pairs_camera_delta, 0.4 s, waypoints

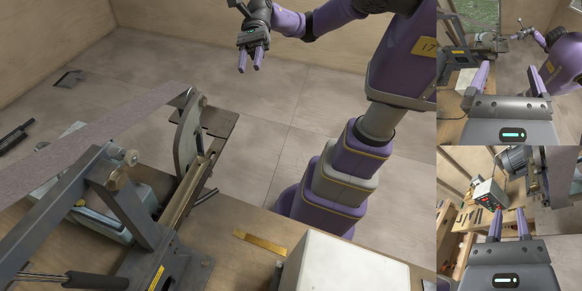R 69 -178 547, -19 90 -38, -88 2 48, 25. L 477 -89 187, -83 -30 46, 54 -64 55, 68. Camera 649, -3 -63 -78

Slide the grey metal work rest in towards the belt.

R: position x=-16 y=+16 z=+63 rotation rx=+15.5 ry=+3.7 rz=+5.0 grip=-25 | L: position x=+0 y=+0 z=+0
